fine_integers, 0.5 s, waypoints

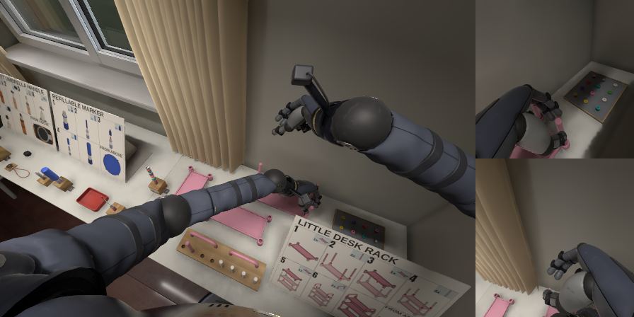R 499 -21 487, 15 57 -81, 97 -26 0, 24, tips 15 27 124, 24 66 126, 7 66 125, -10 40 66, -22 39 60. L 477 -186 133, -27 -36 -89, -74 67 -4, 24, tips 15 -27 124, 24 -66 125, 6 -66 125, -10 -40 63, -22 -40 58. Base. Camera 123 13 846, 59 10 -80, 18 -98 0
49873,-2100,48692,-21223,-16283,-6872,2380,1513,2742,12447,2421,6638,12557,669,6605,12516,-1012,4002,6616,-2161,3867,5982,47711,-18557,13334,10939,-24892,3161,2391,1509,-2747,12440,2393,-6633,12519,605,-6643,12497,-971,-4029,6280,-2163,-3958,5762,0,0,0

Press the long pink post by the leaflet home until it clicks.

49868,-2085,48638,-21223,-16285,-6872,2453,1529,2738,12444,2419,6642,12556,671,6604,12517,-1020,4022,6552,-2115,3918,5946,47671,-18568,14562,11120,-25299,2343,2397,1527,-2755,12442,2394,-6620,12520,602,-6652,12494,-970,-4029,6575,-2121,-3923,5864,56,0,-1
